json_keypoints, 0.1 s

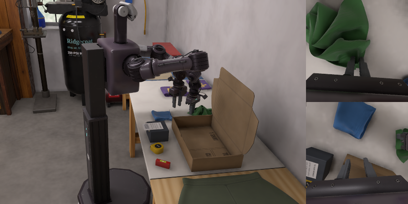R 379 -126 142, 0 1 -100, 98 22 0, 34. L 559 -40 14, 0 0 -100, -93 -38 0, 12. Base. Camera -444 -1452 902, 40 81 -43, 90 -43 4
{"right": {"points": [378.8, -127.1, 261.9, 352.3, -132.4, 141.9, 405.3, -120.4, 141.9]}, "left": {"points": [559.2, -40.3, 133.7, 544.7, -46.3, 13.7, 573.9, -34.3, 13.7]}, "base": [0.0, 0.0, 0.000]}

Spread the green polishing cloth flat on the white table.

{"right": {"points": [378.8, -127.0, 262.0, 352.3, -132.3, 141.9, 405.4, -120.4, 142.0]}, "left": {"points": [561.8, -38.8, 132.7, 549.0, -43.9, 12.7, 574.6, -33.4, 12.7]}, "base": [0.1, -0.1, 0.000]}
